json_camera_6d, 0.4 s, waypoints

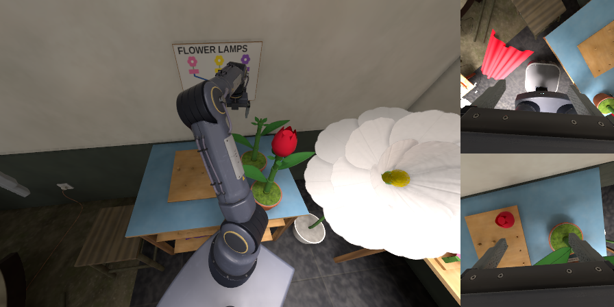R 21 -194 773, -1 50 87, 100 1 0, 110. L -440 108 263, 0 67 75, 57 -61 55, 110. Base. Head -55 48. Camera 806, 0 -66 -75
{"right": {"position": [0.021, -0.194, 0.773], "rotation": [0.007, -0.868, 0.496, 1.000, 0.009, 0.002], "gripper": 0.110}, "left": {"position": [-0.440, 0.108, 0.263], "rotation": [-0.820, -0.427, 0.381, 0.572, -0.612, 0.546], "gripper": 0.110}, "base": [0.000, 0.000, 0.000], "head": [-0.962, 0.843]}

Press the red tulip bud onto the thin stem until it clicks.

{"right": {"position": [-0.084, -0.123, 0.858], "rotation": [0.073, -0.941, 0.331, 0.997, 0.061, -0.047], "gripper": 0.110}, "left": {"position": [-0.440, 0.108, 0.263], "rotation": [-0.820, -0.428, 0.380, 0.572, -0.612, 0.546], "gripper": 0.110}, "base": [0.000, 0.000, 0.000], "head": [-0.961, 0.842]}
